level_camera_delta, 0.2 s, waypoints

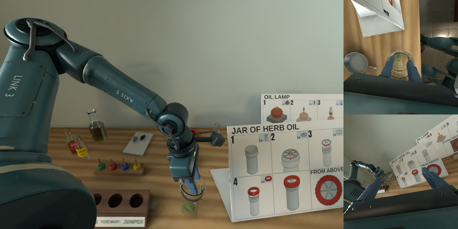R 503 191 -39, -39 7 92, 86 39 34, 110. L 65 351 224, 30 95 -10, -30 -1 -95, 35. Base. Head 30 30. Camera 500, 0 50 87, 100 0 0

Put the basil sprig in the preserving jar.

R500500500 L500500500500500500500 B500500500
